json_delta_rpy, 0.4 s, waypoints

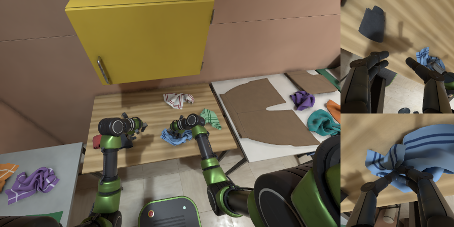R 523 -98 814, 8 17 -98, -38 -91 -19, 0, tips 0 -5 142, 12 7 145, -12 6 144. L 498 104 950, 20 -1 -98, 44 -89 10, 36, tips 0 27 145, 12 -26 147, -12 -27 147. Base. Head -9 54. Camera 105 -11 1654, 57 -9 -81, -15 -99 0

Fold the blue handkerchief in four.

{"right": {"position": {"x": 6.4, "y": -5.7, "z": 30.4}, "rotation": {"roll": -0.6, "pitch": -0.2, "yaw": 0.0}, "thumb": {"thumb_x": 0.0, "thumb_y": 9.0, "thumb_z": -4.3}, "index": {"index_x": 0.0, "index_y": -8.7, "index_z": -3.4}, "middle": {"middle_x": 0.0, "middle_y": -8.1, "middle_z": -3.0}}, "left": {"position": {"x": -0.1, "y": 0.1, "z": 0.0}, "grip": 0.30, "thumb": {"thumb_x": 0.0, "thumb_y": -0.1, "thumb_z": 0.0}, "index": {"index_x": 0.0, "index_y": 0.2, "index_z": 0.0}, "middle": {"middle_x": 0.0, "middle_y": -0.7, "middle_z": -0.1}}, "base": {"forward": 0.0, "left": 0.7, "turn_left": -0.1}, "head": {"pan": 0.0, "tilt": -0.1}}
